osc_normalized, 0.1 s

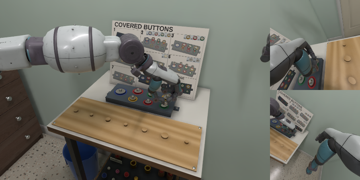R 663 -413 325, 0 0 -100, 100 0 0, 119, tips 21 -14 152, 30 130 154, 6 130 155. L 854 -179 55, 2 -7 -100, -46 88 -7, 0, tips 24 -44 134, 27 -69 136, 9 -54 82. Camera 283 -259 486, 78 28 -55, 34 -94 -1

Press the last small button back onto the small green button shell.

[0.000, 0.000, 0.000, 0.000, 0.000, 0.000, -1.00, 0.000, 0.000, 0.000, 0.000, 0.000, 0.000, 0.000, 0.000, 0.000, 0.029, 0.010, -0.027, 0.002, -0.005, -0.010, 0.99, 0.000, 0.000, 0.000, 0.000, 0.000, 0.000, 0.000, -0.007, -0.005]
